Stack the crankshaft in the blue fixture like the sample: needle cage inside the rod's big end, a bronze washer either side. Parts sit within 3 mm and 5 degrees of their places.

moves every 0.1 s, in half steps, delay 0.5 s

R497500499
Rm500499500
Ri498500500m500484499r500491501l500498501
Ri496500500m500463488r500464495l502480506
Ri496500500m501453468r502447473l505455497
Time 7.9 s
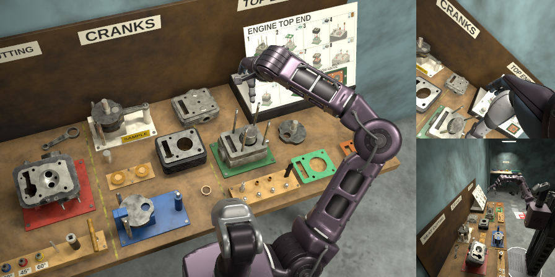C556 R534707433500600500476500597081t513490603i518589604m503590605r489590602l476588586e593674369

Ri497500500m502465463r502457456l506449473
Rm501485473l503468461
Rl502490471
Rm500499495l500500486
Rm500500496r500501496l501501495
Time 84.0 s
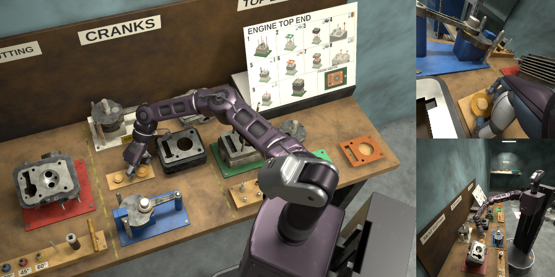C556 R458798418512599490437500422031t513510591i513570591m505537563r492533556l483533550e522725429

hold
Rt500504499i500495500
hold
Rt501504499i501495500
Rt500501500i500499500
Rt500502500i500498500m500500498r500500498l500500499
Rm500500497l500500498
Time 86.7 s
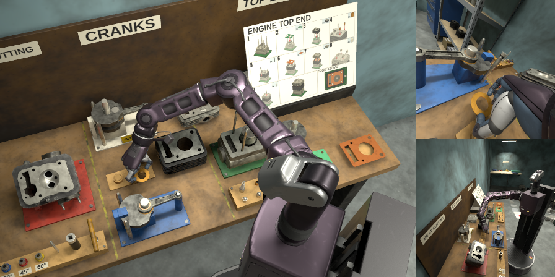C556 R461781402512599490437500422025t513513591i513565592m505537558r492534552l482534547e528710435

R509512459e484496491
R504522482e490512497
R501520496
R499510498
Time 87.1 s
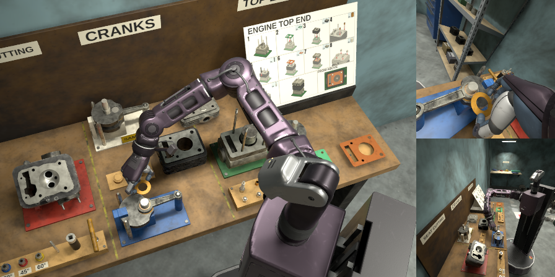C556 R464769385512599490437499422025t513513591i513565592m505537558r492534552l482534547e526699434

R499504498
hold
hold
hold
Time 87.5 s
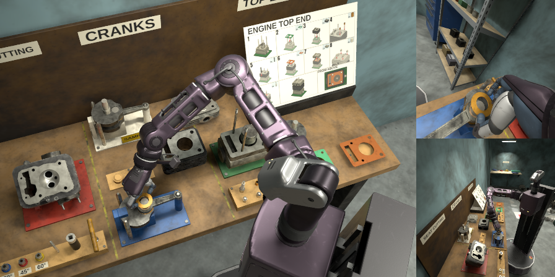C556 R466771378512599489437499422025t513513591i513565592m505537558r492534552l482534547e524699433

hold
R502500499
R503500501497500499500
hold
R500500500
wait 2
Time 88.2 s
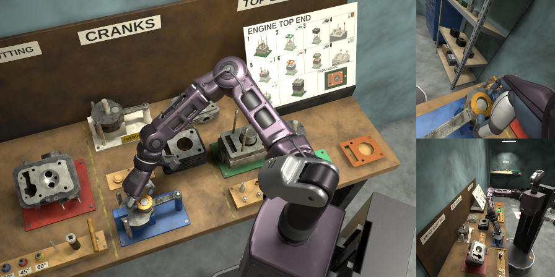C556 R465772378512599489437499422025t513513591i513565592m505537558r492534552l482534547e524700433

hold
hold
hold
R501500497
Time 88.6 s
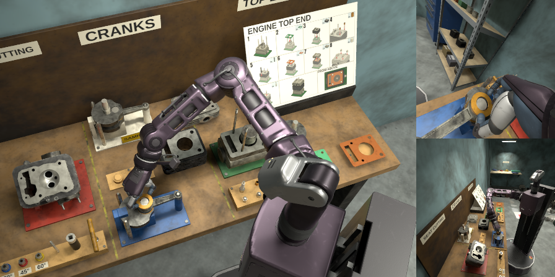C556 R465772378512598488437498422025t513513591i513565592m505537558r492534552l482534547e525701433

hold
R501502497
R501504497
R501504497
R501506497
R501508497
R501512497
R501512497
R501514497
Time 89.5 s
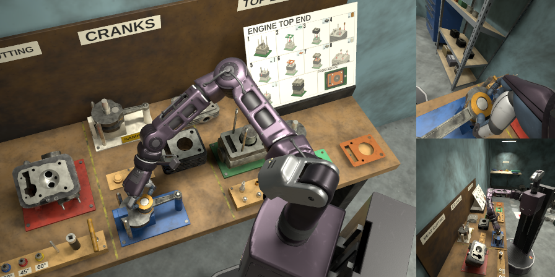C556 R465773378512598488437498422025t513513591i513565592m505537558r492534552l482534547e524701433

R499512498t500502499i500498499r500500499l500500499
hold
R501502497t501503500i501495500m500500505r500499504l500499504
R501500497
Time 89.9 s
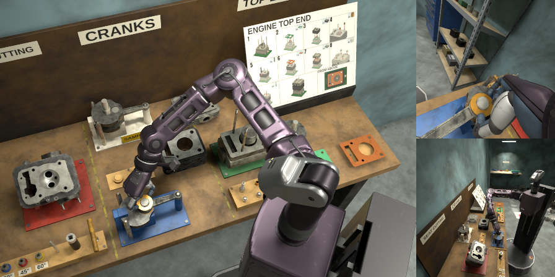C556 R465774378512599488437498422025t513513591i513565592m505537558r492534552l482534547e524702433

Rt501503501i501496501
Rt500503500i500496500
Rt500503500i500495500
Rt500503500i499501500
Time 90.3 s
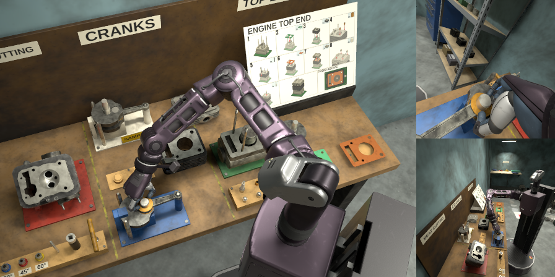C556 R465777378512598488437498422020t513516590i514562591m505537558r492534551l482534546e524704433

Rt501503500
Rt500494500i499510499
Rt497485500i499513499
Ri499510499
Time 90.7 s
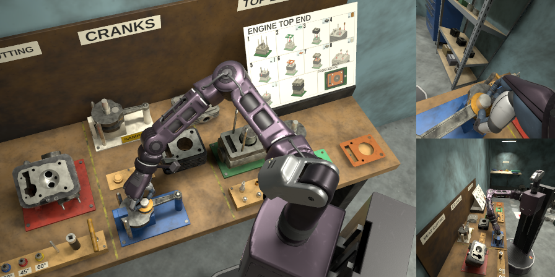C556 R465777378512598488437498422014t514520590i514557592m505537563r492533556l482533550e524704433

Rt499493500
Ri500501500
hold
R501498497
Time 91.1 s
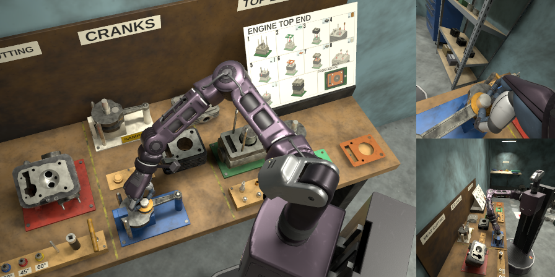C556 R466777378512598488437498422018t514519591i514563591m505537563r492533556l482533550e524704433

R501494497
R499486498
R499474498
R501468497
R501478497
R501490497
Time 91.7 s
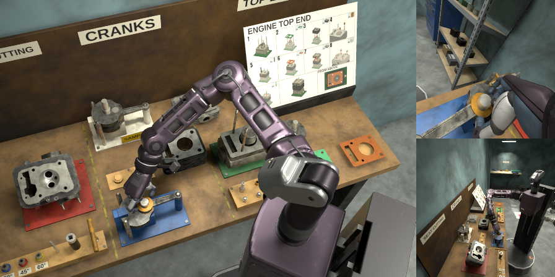C556 R466777378512598488437498422032t512509591i513570591m505537563r492533556l482533550e524704433

hold
hold
hold
Rt501500501i500501503m500500501
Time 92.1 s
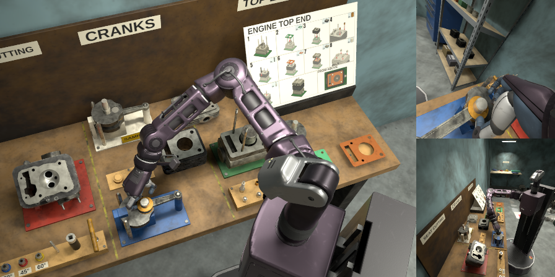C556 R466772378512599488437498422032t512509591i513570591m505537563r492533556l482533550e525701433

Rt501496507i501506509m499501513
Rt502490512i502513513m499515532
Rt500484511i505516510m500542539
Rt500486505m501549527
Rt499491500m501533510
Rt499496499i503501500m501518501
Ri502501500
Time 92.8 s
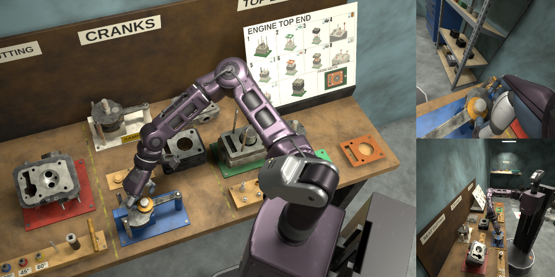C556 R465772378512598488437498422037t514506595i513575598m505536571r492533556l482533550e525701433

hold
hold
R510484516500508500500t500504501i500498501m500498500
R519470538501520502500t500517501i500488501m500488499
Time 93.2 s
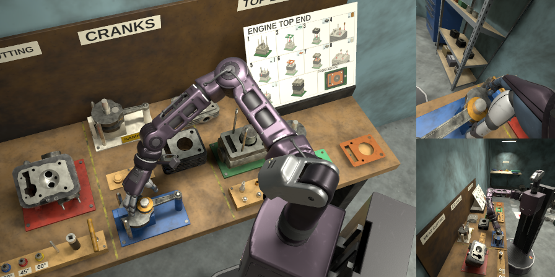C556 R465772378512598488437498422081t514491604i518588604m505582606r492533556l482533550e525701433

R534462560503532501500t500516501
R543462574503538501500t500512500i500489500m500489500
R546466579503542501500i500491500e606494531
R548470579503544501500t500503500i500495500m500495500e611514527
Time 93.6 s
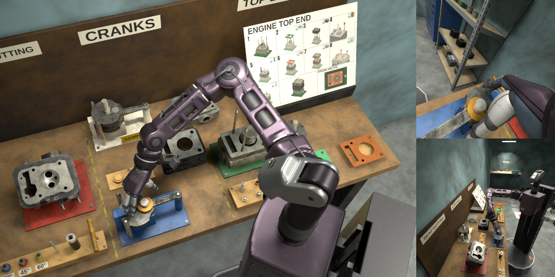C556 R465772378512598488437498422081t513489603i520590604m506589606r492533556l482533550e525701433

R549472576503544501500i500496500m500495500e613522520
R551474575504544501500t500505500i500501500m500499500l500500499
R552474571504544499500t500506500i500499500m500499500r500500498l501500498
R554472570504544499500t500499500m500498500r500501500l501500500
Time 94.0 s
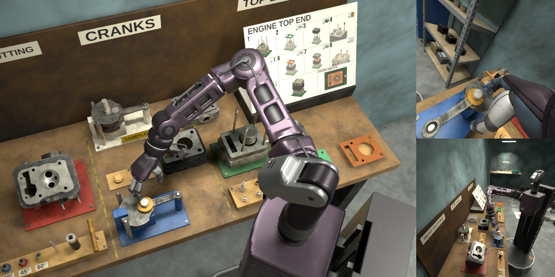C556 R472765390508599486422498437057t513506604i520576605m505576605r492533556l482533550e542696439

R555472568502544499500t500497500
R557472567504544501500t500497500r500500501l500500501
R559472562504544499500
R561474561504544499500
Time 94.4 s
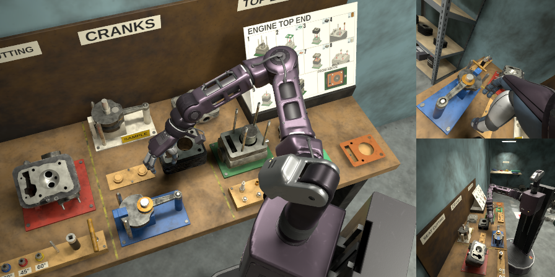C556 R481760405503599486408498462049t513510604i520572606m505572605r492533556l482533550e563699442

R562474557504542499500
R564474556504542499500
R565472554504544499500
R564472552503544497500
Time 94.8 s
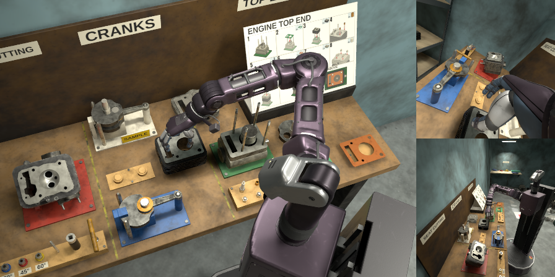C556 R490755417500599487401498486049t513509604i520571605m505570605r492534555l482533550e577703441

R565472547503544497500
R566474545503544497500
R570476544501544497500e549520464
R572478543501544497500e551504463
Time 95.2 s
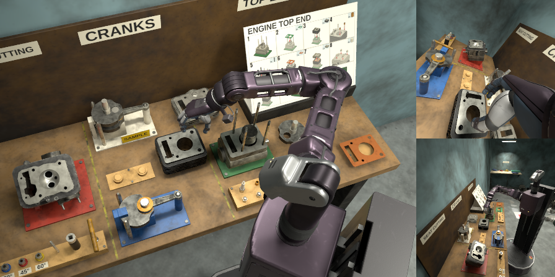C556 R502750429497599490401498515049t513509604i520570605m505570605r492534556l482533550e593711436

R573482538503542497500e555490462
R574488536503544497500e551482459
R575492533503544497500e551476457
R577496533503544497500e551470453
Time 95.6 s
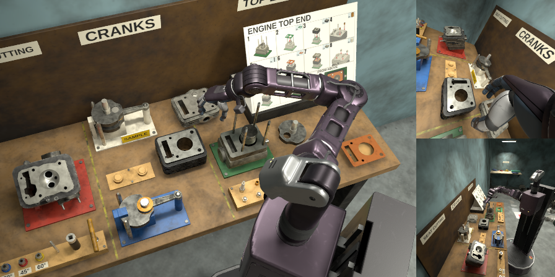C556 R515745438495600493410499543049t513509604i520570605m505570605r492534556l482533550e603717429

R580504530502542495500e549468451
R580510530501544497500e548460448
R581524527501544497500e544456449
R582538524501544497500e541466446
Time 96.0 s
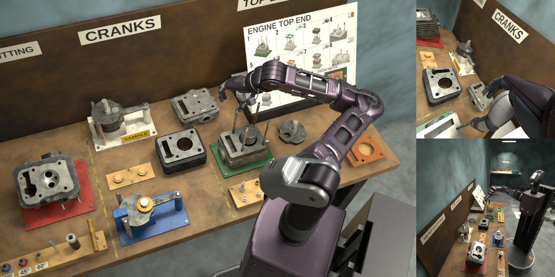C556 R531741447495600496428499569049t513509604i520570605m505570605r492534556l482533550e615715420

R585556519501544496500e534488450
R587570519501544496500
R588580516501544496500
R589582514501542496500
